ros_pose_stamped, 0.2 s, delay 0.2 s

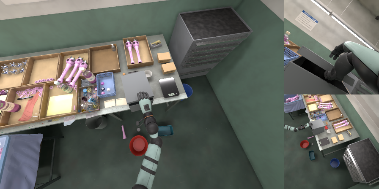R 494 15 1010, 73 21 -66, 63 18 75, 51, tips 15 14 124, 24 80 125, 5 81 125, -14 81 122, -35 81 109. Base. Camera 256 0 1698, 36 0 -93, 0 -100 0
pose: {position: {x: 0.4942, y: 0.0152, z: 1.0097}, orientation: {x: 0.548, y: 0.727, z: 0.330, w: 0.250}}
gripper: {position: 0.0513}
thumb: {thumb_x: 0.0148, thumb_y: 0.0142, thumb_z: 0.1244}
index: {index_x: 0.0235, index_y: 0.0803, index_z: 0.1254}
middle: {middle_x: 0.0050, middle_y: 0.0807, middle_z: 0.1250}
ring: {ring_x: -0.0138, ring_y: 0.0809, ring_z: 0.1217}
little: {little_x: -0.0351, little_y: 0.0807, little_z: 0.1094}
base: {forward: 0.0000, left: 0.0000, turn_left: 0.000}

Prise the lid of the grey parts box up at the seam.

pose: {position: {x: 0.5195, y: 0.0223, z: 1.0097}, orientation: {x: 0.549, y: 0.730, z: 0.323, w: 0.246}}
gripper: {position: 0.0496}
thumb: {thumb_x: 0.0158, thumb_y: 0.0153, thumb_z: 0.1244}
index: {index_x: 0.0237, index_y: 0.0809, index_z: 0.1257}
middle: {middle_x: 0.0050, middle_y: 0.0808, middle_z: 0.1249}
ring: {ring_x: -0.0139, ring_y: 0.0807, ring_z: 0.1217}
little: {little_x: -0.0355, little_y: 0.0807, little_z: 0.1094}
base: {forward: 0.0000, left: 0.0001, turn_left: 0.000}
